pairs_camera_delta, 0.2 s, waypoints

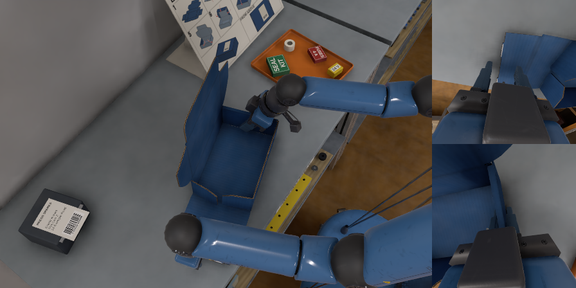R 88 -57 1210, -41 33 85, 34 -81 48, 14. L -38 254 1012, 10 37 92, 33 -89 32, 50. Base. Camera 1818, -4 -53 -85

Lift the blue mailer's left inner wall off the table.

R: position x=+1 y=+6 z=+12 rotation rx=+0.8 ry=-0.9 rz=+0.6 grip=-4 | L: position x=+5 y=-12 z=+13 rotation rx=+0.2 ry=+0.2 rz=-0.2 | base forward=+0 left=+0 turn_left=+0.0
